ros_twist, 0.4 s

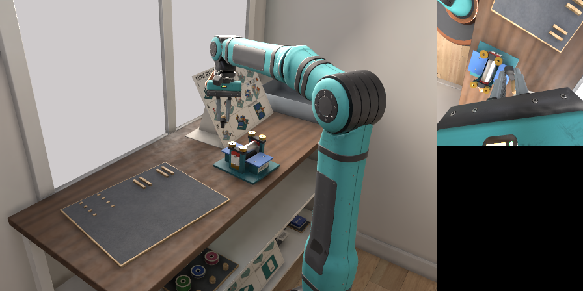R 488 -330 193, -7 20 -98, 94 34 0, 18. Camera 32 795 740, 34 -81 -47, -92 -39 2

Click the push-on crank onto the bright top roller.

twist: {linear: {x: -0.066, y: -0.116, z: 0.003}, angular: {x: 0.35, y: -0.01, z: -1.18}}
gripper: {position: 0.000}
